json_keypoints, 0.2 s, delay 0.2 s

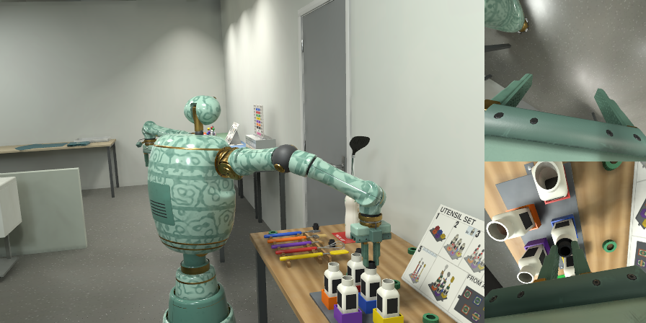R 116 -806 962, 1 -1 -100, 86 -51 1, 23. L 195 677 1096, 0 0 -100, 0 100 0, 110. Base. Camera -991 -1540 1502, 63 76 -16, 76 -65 -5
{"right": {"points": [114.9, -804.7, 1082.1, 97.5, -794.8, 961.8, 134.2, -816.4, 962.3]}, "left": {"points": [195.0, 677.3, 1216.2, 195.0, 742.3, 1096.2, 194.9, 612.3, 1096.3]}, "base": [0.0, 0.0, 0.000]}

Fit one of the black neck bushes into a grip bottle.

{"right": {"points": [114.9, -804.8, 1081.1, 101.7, -797.6, 960.9, 129.9, -814.2, 961.2]}, "left": {"points": [195.2, 677.0, 1216.4, 195.1, 742.1, 1096.4, 195.1, 612.1, 1096.4]}, "base": [0.0, 0.2, 0.000]}
